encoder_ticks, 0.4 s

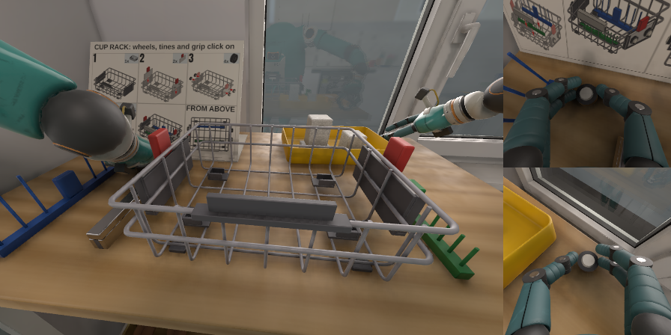R joints 29 70 -25 64 101 -28 43, 593 -579 27, 78 9 -62, 27 -94 21, 26, tips 0 -22 145, 12 20 145, -12 23 147. L joints 99 35 -116 91 -152 58 18, 628 111 21, 79 7 -61, -7 -98 -20, 24, tips 0 22 146, 12 -16 146, -12 -23 147. Torso joints 475. Base. Head -16 31. Camera 194 -25 230, 82 -24 -51, -28 -96 0
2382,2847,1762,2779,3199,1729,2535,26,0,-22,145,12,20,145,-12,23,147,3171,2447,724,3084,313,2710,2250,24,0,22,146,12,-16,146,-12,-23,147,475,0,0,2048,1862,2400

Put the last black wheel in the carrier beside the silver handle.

2374,2918,1823,2839,3237,1597,2292,11,0,-19,145,12,21,145,-12,18,145,3219,2512,753,3138,422,2656,2233,10,0,20,145,12,-18,146,-12,-18,146,475,0,0,2048,1862,2400
